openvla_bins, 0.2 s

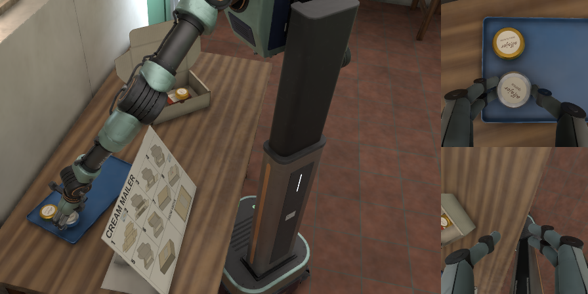R 177 -390 1773, -18 72 67, 98 5 21, 44, tips 0 -31 146, 12 30 146, -12 30 146. L -474 218 1358, -34 54 77, 50 -58 64, 48, tips 0 33 145, 12 -32 146, -12 -33 147. Base. Camera 1944, 5 -71 -70

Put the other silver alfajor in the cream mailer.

128 128 128 128 128 128 90 128 128 128 128 128 128 128 128 128 129 120 122 128 128 128 67 128 128 128 128 128 128 128 128 128 128 128 128
